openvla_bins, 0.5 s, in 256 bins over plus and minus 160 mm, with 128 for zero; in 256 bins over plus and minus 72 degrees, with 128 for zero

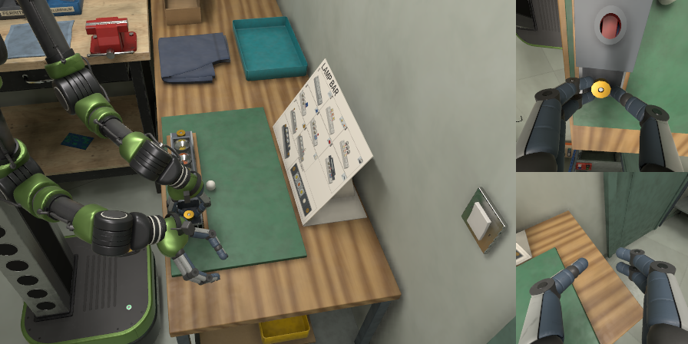R -92 203 987, 76 60 26, -33 70 -64, 40, tips 0 -29 146, 12 28 147, -12 28 146. L -185 113 1223, -3 66 75, 98 -12 15, 22, tips 0 20 144, 12 -20 146, -12 -17 146. Base. Camera 1058, 3 -67 -74

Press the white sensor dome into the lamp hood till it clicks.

126 113 130 129 123 128 80 128 128 128 128 128 128 128 128 128 130 103 106 124 125 126 48 128 128 128 128 127 128 128 125 128 128 128 128
